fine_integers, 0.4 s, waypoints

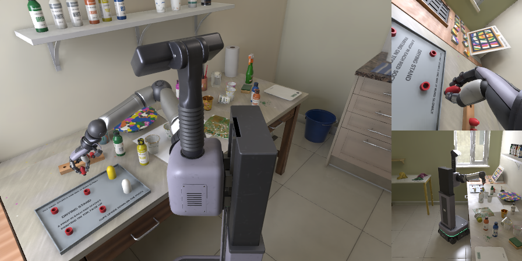R 511 -192 101, 0 -1 -100, 97 26 0, 14, tips 13 25 105, 20 50 105, 5 53 106, -8 36 47. Base. Camera 20 554 784, 3 -83 -55, -100 -2 -2
51108,-19240,10059,19107,24858,-28,1396,1320,2506,10454,2003,5006,10528,470,5318,10563,-845,3604,4651,0,0,0

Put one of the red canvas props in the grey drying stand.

42287,-8684,8985,14512,27835,-54,114,1488,4144,9953,1858,4300,10283,468,4398,10241,-842,3579,4673,-11,8,1
